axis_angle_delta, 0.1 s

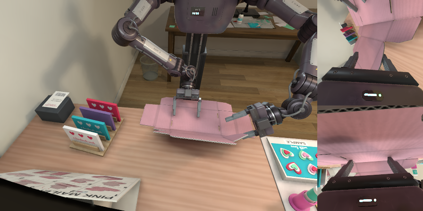R 458 -50 868, 81 0 -58, 0 100 0, 104. L 613 112 975, 13 -87 -48, 45 48 -75, 70. Base. Camera 1036 -110 1498, -70 -9 -71, -11 99 -2

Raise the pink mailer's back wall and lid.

right position: -0.3 -0.2 -1.1; rotation: -0.12 0.97 0.20 1.7
left position: -2.0 0.0 1.0; rotation: 0.35 -0.67 -0.66 9.1; gripper: 7.0
base: 0.0 0.0 0.0
